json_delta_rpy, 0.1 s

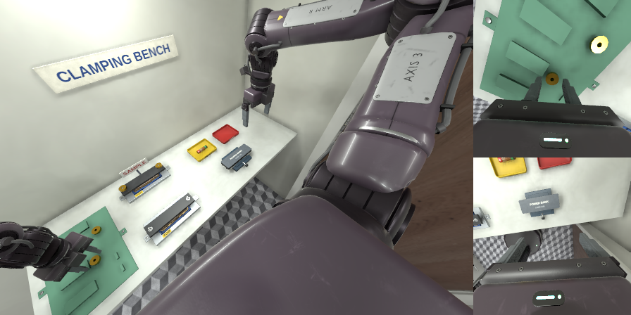R 440 -455 278, 0 0 -100, 0 -100 0, 110. L 486 268 36, 0 0 -100, 51 -86 -1, 42. Base. Camera 112 -52 661, 46 -42 -78, -67 -74 0

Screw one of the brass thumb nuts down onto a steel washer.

{"left": {"position": {"x": 0.0, "y": 0.4, "z": -5.0}, "rotation": {"roll": 0.0, "pitch": 0.0, "yaw": -0.3}}}
